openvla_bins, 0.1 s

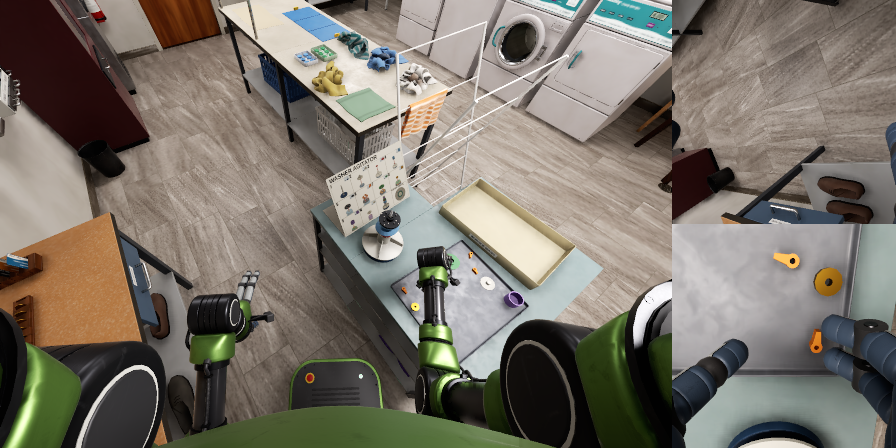R 344 213 944, 3 64 76, -78 49 -38, 47, tips 0 -32 146, 12 32 147, -12 33 147. L -233 214 721, -1 -12 99, 1 99 12, 126, tips 0 75 145, 12 -74 147, -12 -74 147. Base. Camera 1050, 0 -54 -84

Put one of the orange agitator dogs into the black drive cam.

134 143 134 126 128 127 67 128 127 128 128 130 128 128 131 128 128 128 128 128 128 128 255 128 128 128 128 128 128 128 128 128 128 128 128
